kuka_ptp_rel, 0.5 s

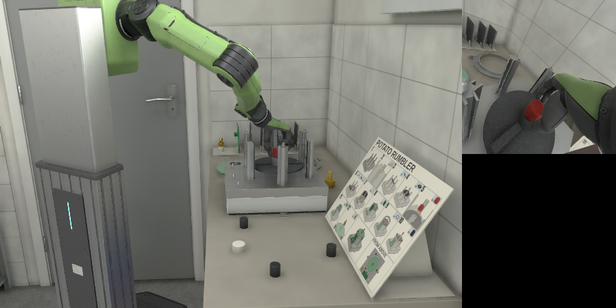R joints -39 67 114 -46 91, 367 -451 937, 15 -4 -99, 84 -52 15, 52, tips 15 13 125, 24 80 125, 6 80 125, -10 40 66. Torso joints 834. Base. Camera -934 -1005 1360, 83 47 -30, 49 -87 -2

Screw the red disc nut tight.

PTP_REL {A1 -3.30, A2 7.28, A3 -6.83, A4 20.33, A5 -4.70}
GRIP(51.5)
